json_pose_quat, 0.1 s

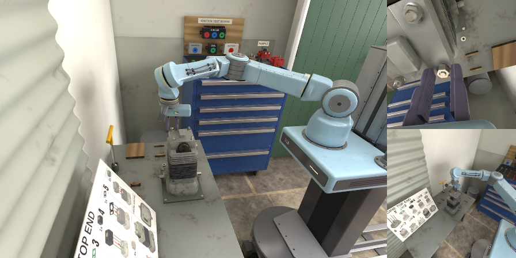R 678 -84 254, 0 0 -100, 99 -12 0, 21. Camera 746 663 691, -18 -84 -51, -98 18 5
{"arm": {"position": [0.678, -0.084, 0.254], "rotation": [0.002, 0.749, 0.663, 0.001], "gripper": 0.021}}

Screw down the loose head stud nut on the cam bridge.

{"arm": {"position": [0.677, -0.080, 0.254], "rotation": [0.001, 0.573, 0.819, 0.002]}}
